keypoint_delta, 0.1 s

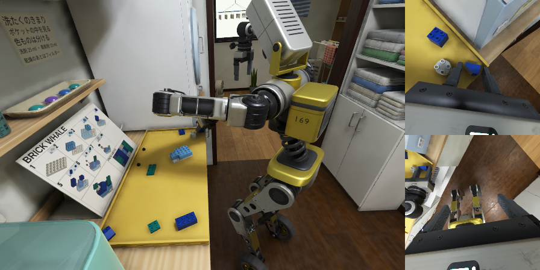R 193 280 1003, 0 100 0, 67 0 75, 110. L -37 534 914, -38 77 52, 81 0 59, 45. Base. Camera 571, -3 53 84, 100 6 0

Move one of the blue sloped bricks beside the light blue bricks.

R500500500 L499505502 B500500500
